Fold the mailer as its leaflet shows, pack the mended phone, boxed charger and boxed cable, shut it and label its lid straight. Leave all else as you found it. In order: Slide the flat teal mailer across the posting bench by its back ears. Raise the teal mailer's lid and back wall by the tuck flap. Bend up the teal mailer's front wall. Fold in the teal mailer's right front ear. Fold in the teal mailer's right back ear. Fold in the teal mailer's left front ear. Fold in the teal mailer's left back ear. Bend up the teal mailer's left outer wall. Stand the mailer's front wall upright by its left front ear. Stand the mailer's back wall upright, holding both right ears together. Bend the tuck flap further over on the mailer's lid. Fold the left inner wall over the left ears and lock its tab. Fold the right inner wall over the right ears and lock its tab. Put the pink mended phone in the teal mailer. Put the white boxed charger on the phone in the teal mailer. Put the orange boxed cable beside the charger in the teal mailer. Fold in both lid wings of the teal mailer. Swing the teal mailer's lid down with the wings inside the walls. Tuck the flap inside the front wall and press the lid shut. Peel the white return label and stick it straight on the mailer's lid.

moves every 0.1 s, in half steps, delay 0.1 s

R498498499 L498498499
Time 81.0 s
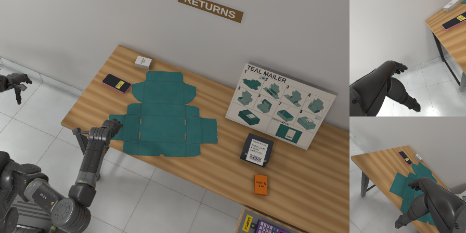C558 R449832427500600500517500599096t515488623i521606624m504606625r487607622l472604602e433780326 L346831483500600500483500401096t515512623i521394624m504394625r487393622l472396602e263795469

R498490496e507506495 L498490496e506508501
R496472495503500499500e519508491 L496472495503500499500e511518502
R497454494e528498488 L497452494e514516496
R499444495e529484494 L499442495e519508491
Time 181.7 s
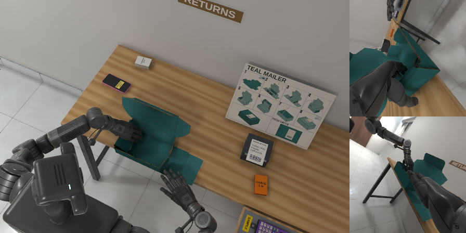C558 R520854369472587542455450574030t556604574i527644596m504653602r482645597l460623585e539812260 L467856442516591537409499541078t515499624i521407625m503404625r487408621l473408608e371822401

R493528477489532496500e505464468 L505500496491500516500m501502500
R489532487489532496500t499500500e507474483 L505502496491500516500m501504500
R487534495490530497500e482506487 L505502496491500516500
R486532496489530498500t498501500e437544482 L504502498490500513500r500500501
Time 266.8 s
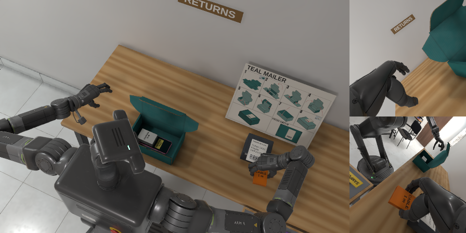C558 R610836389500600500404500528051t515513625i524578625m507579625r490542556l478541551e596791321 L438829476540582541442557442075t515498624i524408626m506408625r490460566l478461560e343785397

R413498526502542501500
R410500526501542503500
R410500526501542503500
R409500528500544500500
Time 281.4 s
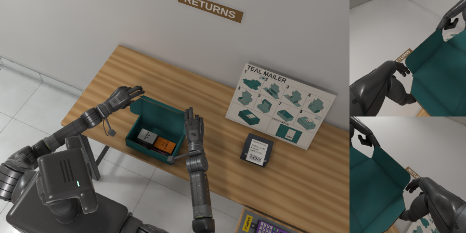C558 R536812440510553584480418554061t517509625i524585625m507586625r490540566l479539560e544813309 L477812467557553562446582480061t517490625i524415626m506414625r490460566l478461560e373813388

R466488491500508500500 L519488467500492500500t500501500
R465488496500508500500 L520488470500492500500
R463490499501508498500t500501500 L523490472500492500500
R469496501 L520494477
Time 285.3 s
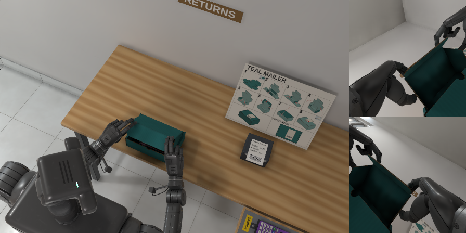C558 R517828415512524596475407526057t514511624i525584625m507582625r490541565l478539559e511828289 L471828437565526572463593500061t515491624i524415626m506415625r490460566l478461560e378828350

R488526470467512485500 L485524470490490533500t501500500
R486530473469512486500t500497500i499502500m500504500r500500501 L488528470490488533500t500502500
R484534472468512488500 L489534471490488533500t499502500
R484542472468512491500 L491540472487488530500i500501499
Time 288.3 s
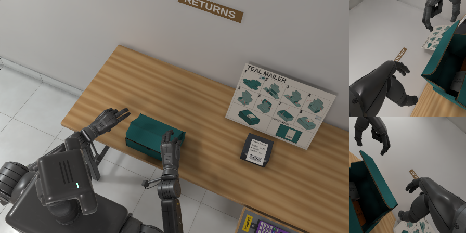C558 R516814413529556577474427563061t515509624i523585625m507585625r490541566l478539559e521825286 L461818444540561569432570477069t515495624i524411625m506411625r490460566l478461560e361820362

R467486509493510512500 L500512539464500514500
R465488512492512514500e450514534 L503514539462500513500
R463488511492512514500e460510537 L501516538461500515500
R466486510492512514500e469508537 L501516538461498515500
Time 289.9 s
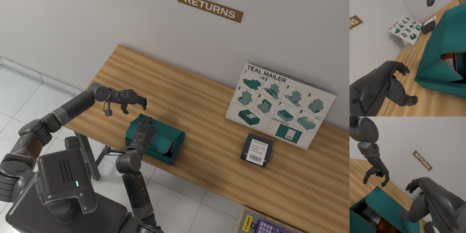C558 R490811424525582552522443579061t515509624i523585625m507585625r490541566l478539559e499827317 L476840468523597505405524478069t515495624i524411625m506411625r490460566l478461560e384796408

R475508520492512514500e496486546 L525540489503516499500
R473506519492512514500e496484546 L511538481
R474506517492512514500e497484545 L504534477
R483502509e499488530 L501522482500500500500
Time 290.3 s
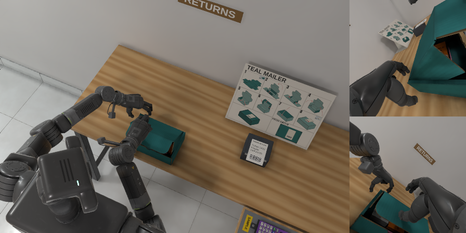C558 R484814428521587545535451580061t515509624i523585625m507585625r490541566l478539559e499825326 L481848466524597503404524488069t515495624i524411625m506411625r490460566l478461560e394797408

R495500501
hold
hold
hold
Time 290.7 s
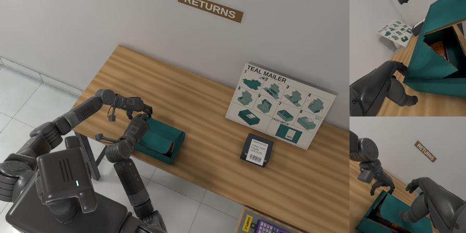C558 R482814429520588543537453580061t515509624i523585625m507585625r490541566l478539559e498823329 L481850465524597503404524488069t515495624i524411625m506411625r490460566l478461560e394798407

hold
R502498497 L500496496
R503496495 L500494496
hold
hold
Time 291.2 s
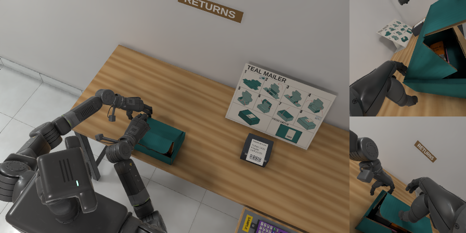C558 R483814429520588543537453580061t515509624i523585625m507585625r490541566l478539559e499823329 L481850464524597503404524488069t515495624i524411625m506411625r490460566l478461560e394798407

hold
R502514501e517498503
R502528504e535496504
R508534510e545492510
R512530516e542488515
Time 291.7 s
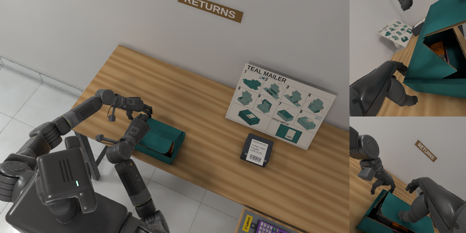C558 R483817429520588543537453580061t515509624i523585625m507585625r490541566l478539559e502823329 L481850464524597503404524488070t515495624i524411625m506411625r490460566l478461560e394798407

R513530521t500500501e530490513
R514528524503500499500
R512530523504500498500t499502501
R511528520505500499500t500504500
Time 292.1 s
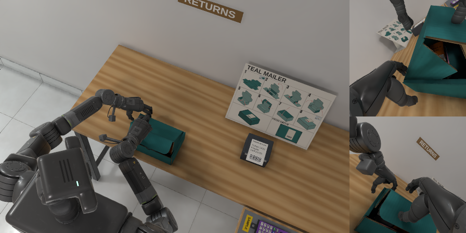C558 R485823433520588543537453580063t515506624i523585625m507585625r490541566l478539559e508821331 L481850464524597503404524488070t515495624i524411625m506411625r490460566l478461560e394798407

R507520511t500505500
R505508503503500499500t500506500
Rt501506500
hold
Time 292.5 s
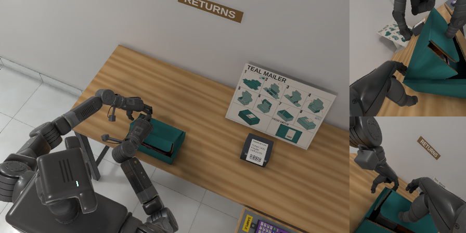C558 R486827436520587545537451579063t514507624i523585625m507585625r490541566l478539559e508821331 L481850464524597503404524487070t515495624i523410625m506411625r490460566l478461560e394798407

Rt501506500
R502508497500500500500t501506500 Li501502500
R500520496495500501500t501506500
R501532494488500505500t501506500
R502534497482500508500 Li502502501
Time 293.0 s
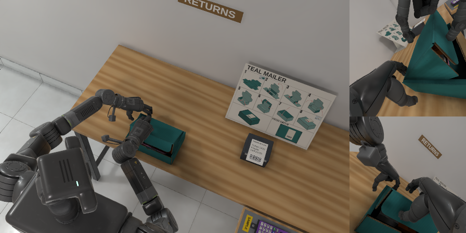C558 R486830436519589542537454580061t515509624i523585625m507585625r490541566l478539559e508822331 L481850464524597503404524487070t515495624i523410625m506411625r490460566l478461560e394798407

R501534498477500512500
R501532498471500513500e502488524
R500530493470500515500e514482531
R496524486469500514500e513482529
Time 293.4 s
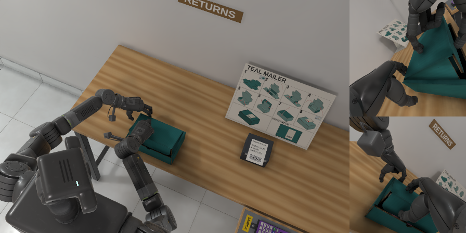C558 R485837435512596526540471587060t515510624i523585625m507585625r490541566l478539559e507821333 L481850465524597503404524487070t515496624i524410626m506411625r490460566l478461560e394798407

R496518484475500511500m500499500e505490519 Li501502500
R496512486484500507500m499497500
Rt500502500i501498500m499495500
L500498496i501502499
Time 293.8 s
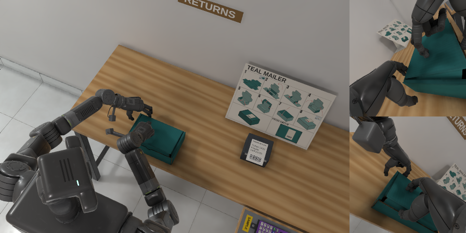C558 R484840433506599513542485590060t515512624i523586625m507589625r490541566l478539559e509818337 L481850464524597503404524487070t515496624i524411626m506411625r490460566l478461560e394799407

Rt500501500m499493500
Rt500500501i500498500 Li500501499
Rt500499500i500499500m500494501
R500508493t500496500i500503500m500497501
R498516487t500495500 Li500500501
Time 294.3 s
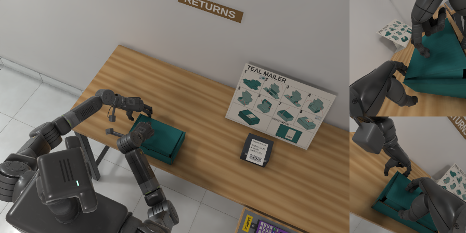C558 R484840432506599513542486590059t515511625i524584625m506586625r490541566l478539559e509818337 L481850464524597503404524487069t515496624i524412625m506411625r490460566l478461560e394799407

R496520486
R497518489
R498514492m500497500
R500514493
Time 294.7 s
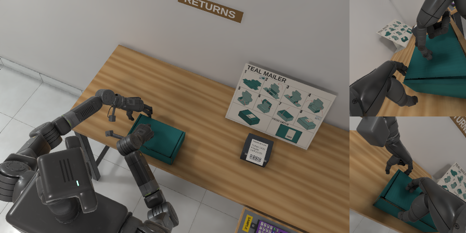C558 R484842431506599513542486590065t515507625i524587625m506587626r490541566l478539559e508819336 L481850464524597503404524488070t515496624i524411626m506411625r490460566l478461560e394799407

R499504495 Li499500500
R500488496
R500458493m500497499
R498424492m500501499
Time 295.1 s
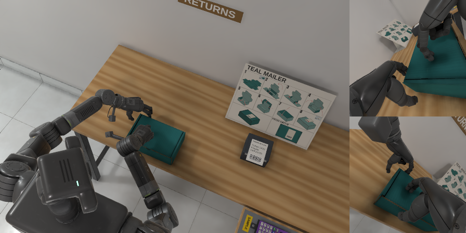C558 R484843431506599512542486590065t515506625i524587625m506585626r490541566l478539559e508819335 L481850464524597503404524488070t515496624i523411626m506411625r490460566l478461560e394799407

R497432494m500503500
R499464495
hold
R501496498
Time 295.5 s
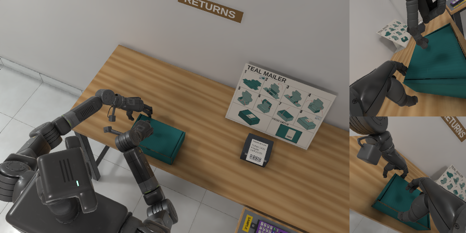C558 R483832430506599512542487590066t515506625i524587625m506587625r490541566l478539559e508818339 L481850464524597503404524488070t515496624i523411626m506411625r490460566l478461560e394799407

hold
R513496494504500498500t500502500i499496500m500496500 L500492500t500496500i501503500m500504500
R552494479512498495500t500507500i499490500m500490500e546510464 L494476506t500495500i501504500m500505500
R587490465521498492500t500510500i500488500m500488500e576514438 L491458511t500499500i500499500m500501500
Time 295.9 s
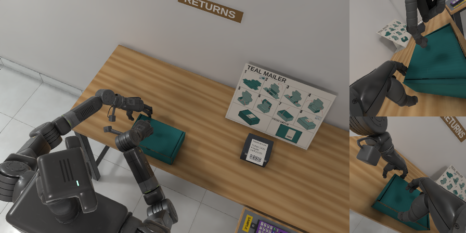C558 R484832430506599513542486590065t515506625i524586625m506586626r490541566l478539559e508818338 L481850464524597503404524488068t515495624i523412626m506411625r490460566l478461560e394798407

R608488459524500491500t500510500i500488500m500488500e599506426 L490452513t500494500i500502500m500502500r500500499l501500499
R610488458525500489500t500509500i500488500m500488500e597498420 L488452512t500499500i500499500m500501500r500499500
R609488460525498489500t500510500i500495500m500494500 L487454511t500495500i500503500m500503500r500500499
R608488459525498489500t500510500i500495500m500495500 L486458508501500503500t500501500m500501500r500500501
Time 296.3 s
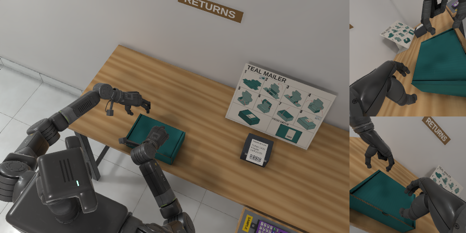C558 R504830424512595528540470587039t515517625i524571625m506572626r490541566l478539559e526819325 L479841467524597503404524488060t515490624i524414626m506415625r490460565l479461559e391795409

R607488460525498489500t500503499i500497500m500496499 L485462503500502504500
R607490460525500489500t500501499i500499500m500498499e569476406 L482466494500506507500
R607490460525500489500t500502500i500499500 L480474486499508509500
R607492460525500489500m500501500 L480482479500508512500
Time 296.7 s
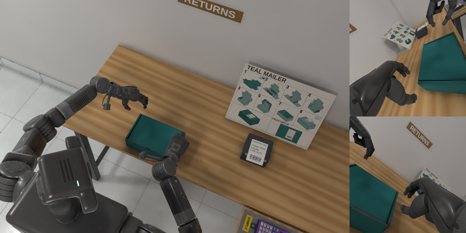C558 R526827417518588544536452580027t515524624i524567625m506566625r490541566l478539559e541816306 L476834468521598503403522489059t515490624i524416626m506416625r490460566l479461559e388792411

R607496460524498491500 L480484475500510512500
R607504460522498490500 L478486474500510512500
R606510462522500490500e509480424 L477486472499512513500
R604518461525500489500e486496432 L475488471501512514500
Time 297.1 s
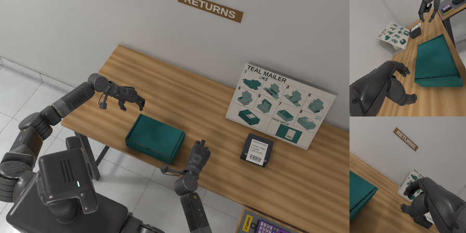C558 R548826410524578558531437571024t516527625i524566625m506566625r490541566l478539559e549810288 L471831464514599502401514496060t515490624i524416626m506416625r490460566l479461559e385790412

R604522461525500489500e459518444 L477488472501512514500
R601524462522498490500e425546466 L478488471499512513500
R603524463522498490500e385574498 L478488471499510513500
R604528461522500490500e362586542 L477488472499510513500
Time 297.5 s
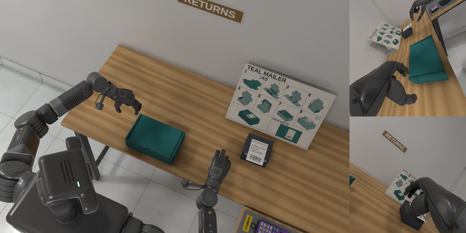C558 R569830403528566570526424560024t516527625i524566625m506567625r490541566l478539559e542812276 L467829458504600501400504504060t515490624i524416626m506416625r490460566l479461559e381788413

R603532458522500490500e377572579 L477488472500512512500
R602532460522500490500e428542595 L477488472500512512500
R604528461522500490500e484514590 L478488471499512513500
R593522464519500491500e520496572 L480488475499510513500
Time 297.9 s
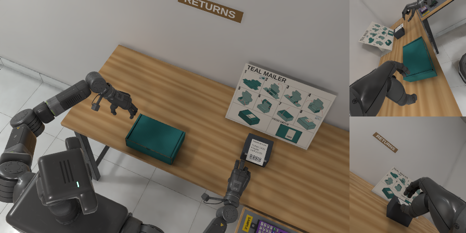C558 R590836395531553579520415548024t516527625i524566625m506567625r490541566l478539559e521826288 L462827453495600501401495512060t515490624i524416626m506416625r490460566l479461559e378786413

R555510477513500494500 L488492484
R519500491
hold
hold
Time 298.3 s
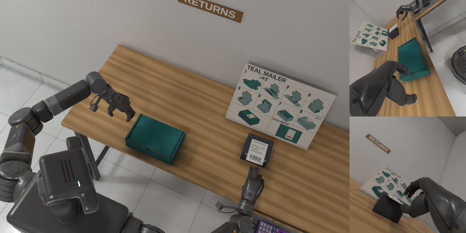C558 R603839391533543584516410540024t516527625i524566625m506567625r490541566l478539559e523825298 L459825449490599502402489516060t515490624i524416626m506416625r490460566l479461559e377784414

hold
hold
R498498499
R497498501
hold
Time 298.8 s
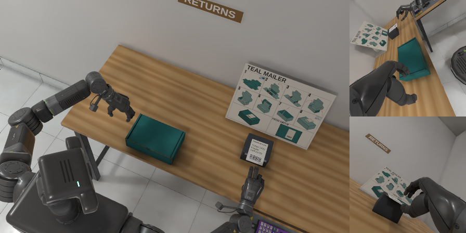C558 R603839391534543584516410540024t516527625i524566625m506567625r490541566l478539559e523825298 L459825449490599501402490516060t515490624i524416626m506416625r490460566l479461559e377784414

hold
hold
R509516528 L498498499
R519534555
R521530563
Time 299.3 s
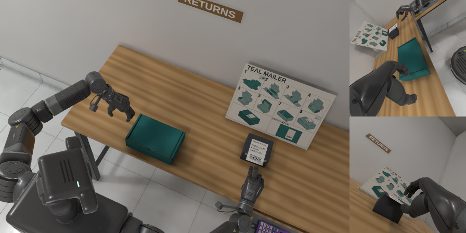C558 R604840393534543584516410540024t516527625i524566625m506567625r490541566l478539559e524825300 L459825449490599501402490516060t515490624i524416626m506416625r490460566l479461559e377784414

R519514551
R516502540
R515498534
R507498523
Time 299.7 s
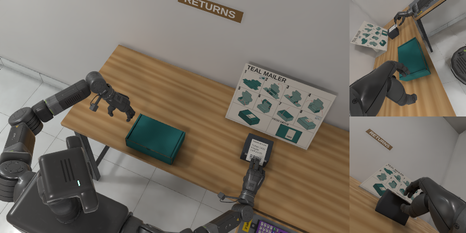C558 R608845404534543584516410540024t516527625i524566625m506567625r490541566l478539559e530821313 L459825450490599501402490516060t515490624i524416626m506416625r490460566l479461559e377784414

hold
hold
hold
Rt499504499i500497500m500498500
Rt499506499i500495500m500496500
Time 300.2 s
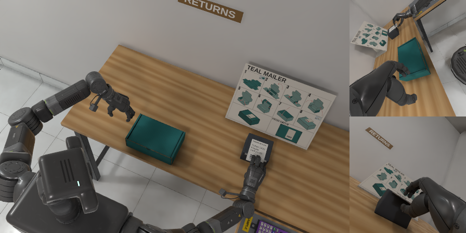C558 R609845407534543584516410540024t516527625i524566625m506567625r490541566l478539559e532819316 L459825449490599501402490516060t515490624i524416626m506416625r490460566l479461559e377784414

Rt500506500i500495500m500496500
Ri500494500m500496500
Rt500503500i500495500m500496500
Rt500504500i500494500m500495500
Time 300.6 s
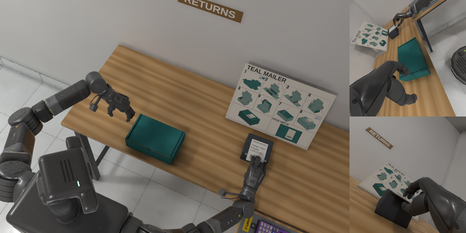C558 R609845407534543584516410540014t515533624i524561626m506562625r490541566l478539559e532819316 L459825449490599501402490516060t515490624i524416626m506416625r490460566l479461559e377784414

Rt500505500i500494500m500495500
Ri500494500m500495500
Rt500505500i500498499m500495500
Rt500505500m500495500
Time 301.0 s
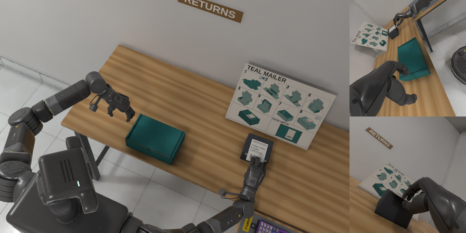C558 R609845407534543584516410540003t515538625i524555626m506556625r490541566l478539559e532819316 L459825449490599501402490516060t515490624i524416626m506416625r490460566l479461559e377784414

Ri499498499m500497500
Rt500506498i499494499m500498499
Rt501511495i498491498m499495497r500500497l501501498
Rt501515494i498490497m499493496
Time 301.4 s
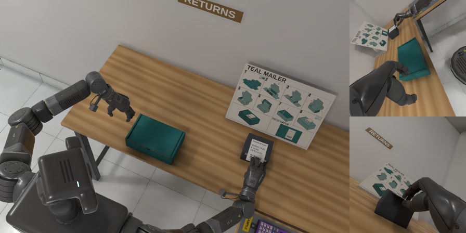C558 R609845407534543584516410540001t515539625i524554626m507555626r490541566l478539559e532819316 L459825449490599501402490516060t515490624i524416626m506416625r490460566l479461559e377784414

Rl501501497
Rr500500497
Rl500500498
Rt501513495r499500497l500500498
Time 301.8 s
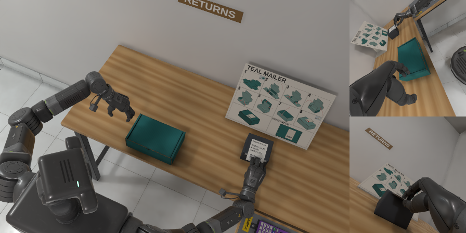C558 R609844407534543584516410540000t515540624i524553626m506554625r491541563l479540556e532819316 L459825449490599501402490516060t515490624i524416626m506416625r490460566l479461559e377784414

Rr499500497l500500498
Rm500495497l500501498
Rr500501497l500501498
Re509500484
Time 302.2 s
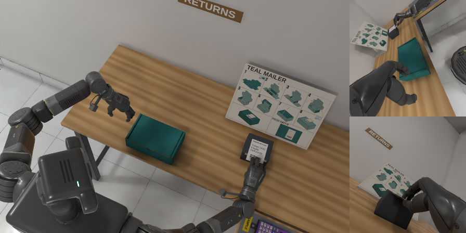C558 R609844407534543584516410540000t515541624i524553626m506554625r490541559l479540554e532819316 L459825449490599501402490516060t515490624i524416626m506416625r490460566l479461559e377784414

Rt501512495r500501498l500501498e520498474
Re524494470
Re523492472
Rr500501499e525490473
